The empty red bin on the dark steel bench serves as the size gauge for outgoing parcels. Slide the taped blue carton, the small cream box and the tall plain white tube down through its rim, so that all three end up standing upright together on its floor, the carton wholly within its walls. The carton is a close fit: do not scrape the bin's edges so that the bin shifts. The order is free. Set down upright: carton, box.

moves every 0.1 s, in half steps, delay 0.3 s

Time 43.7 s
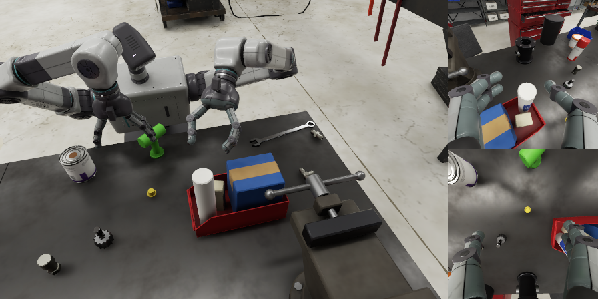C545 R428629394500600500597500522126t500425646i512574647m488574647e341600425 L488612371476553419404500529070t500544645i512458646m488457647e548625488

done
